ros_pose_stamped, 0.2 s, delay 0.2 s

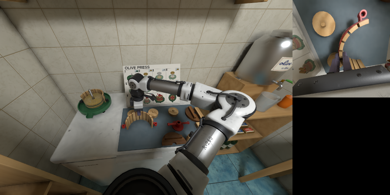R 656 -23 77, 0 0 -100, -100 5 0, 11. Base. Head -8 41. Camera 254 -12 548, 75 -11 -65, -14 -99 0
pose: {position: {x: 0.6563, y: -0.0226, z: 0.0771}, orientation: {x: 0.691, y: -0.723, z: -0.001, w: 0.001}}
gripper: {position: 0.0107}
base: {forward: 0.0000, left: 0.0000, turn_left: 0.000}
head: {pan: -0.140, tilt: 0.714}

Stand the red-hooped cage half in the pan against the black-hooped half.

pose: {position: {x: 0.6527, y: 0.0095, z: 0.1387}, orientation: {x: 0.793, y: -0.610, z: 0.000, w: 0.000}}
gripper: {position: 0.0001}
